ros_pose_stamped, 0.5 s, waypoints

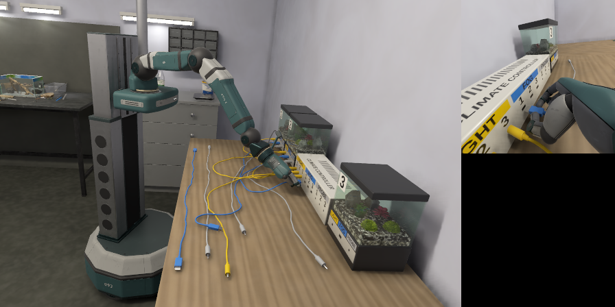R 812 -234 28, 67 33 -67, 41 -91 -3, 5, tips 18 32 107, 19 58 109, 7 46 62. Base. Camera 833 -1240 491, -25 90 -35, 95 29 8
pose: {position: {x: 0.8120, y: -0.2343, z: 0.0284}, orientation: {x: -0.894, y: -0.187, z: -0.394, w: 0.102}}
gripper: {position: 0.0047}
thumb: {thumb_x: 0.0184, thumb_y: 0.0322, thumb_z: 0.1074}
index: {index_x: 0.0186, index_y: 0.0580, index_z: 0.1095}
middle: {middle_x: 0.0067, middle_y: 0.0458, middle_z: 0.0617}
base: {forward: 0.0000, left: 0.0000, turn_left: 0.000}

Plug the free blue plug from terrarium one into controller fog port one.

pose: {position: {x: 0.8216, y: -0.2307, z: 0.0288}, orientation: {x: -0.893, y: -0.191, z: -0.394, w: 0.104}}
gripper: {position: 0.0000}
thumb: {thumb_x: 0.0186, thumb_y: 0.0442, thumb_z: 0.0998}
index: {index_x: 0.0211, index_y: 0.0438, index_z: 0.1004}
middle: {middle_x: 0.0067, middle_y: 0.0458, middle_z: 0.0618}
